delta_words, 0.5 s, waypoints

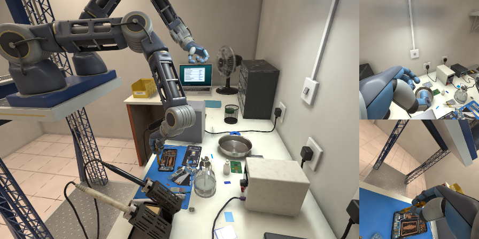R -110 416 551, -6 100 4, -73 -7 68, 0, tips 15 35 102, 20 48 104, 4 48 104, -9 32 49. L 71 127 786, -14 71 -69, -98 0 20, 13, tips 15 -21 90, 14 -58 91, 5 -37 62, -9 -34 55. Camera 516, -3 45 89, 100 6 0

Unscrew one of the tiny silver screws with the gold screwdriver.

R left 3 near 2 cw 54 close 1t499509496i498494497m500495497r500500501 L right 0 open 1t500500500i500500500m500501500r500500500
